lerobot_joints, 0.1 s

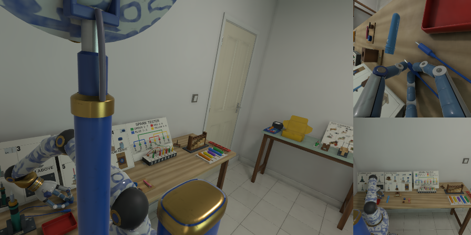R joints -10 66 24 73 -46 92 -16, 498 67 13, -32 -65 -69, 30 62 -73, 12, tips 0 -20 147, 12 3 143, -10 3 143. Torso joints 515. Base. Camera -323 249 711, 66 -69 -29, -69 -71 13
{"j1.pos": -10.2, "j2.pos": 66.0, "j3.pos": 23.7, "j4.pos": 72.8, "j5.pos": -45.9, "j6.pos": 91.6, "j7.pos": -16.3, "grip.pos": 9, "thumb_x.pos": 0.0, "thumb_y.pos": -19.5, "thumb_z.pos": 147.2, "index_x.pos": 12.0, "index_y.pos": 3.0, "index_z.pos": 143.5, "middle_x.pos": -10.4, "middle_y.pos": 2.9, "middle_z.pos": 143.2, "t1.pos": 515.2, "forward.pos": 0.0, "left.pos": 0.0, "turn_left.pos": 0.0}

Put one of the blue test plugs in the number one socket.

{"j1.pos": -10.1, "j2.pos": 64.9, "j3.pos": 23.8, "j4.pos": 73.2, "j5.pos": -45.6, "j6.pos": 92.2, "j7.pos": -16.6, "grip.pos": 0, "thumb_x.pos": 0.0, "thumb_y.pos": -19.5, "thumb_z.pos": 147.2, "index_x.pos": 2.0, "index_y.pos": 2.9, "index_z.pos": 139.0, "middle_x.pos": -0.9, "middle_y.pos": 2.1, "middle_z.pos": 138.5, "t1.pos": 515.2, "forward.pos": 0.0, "left.pos": 0.0, "turn_left.pos": 0.0}
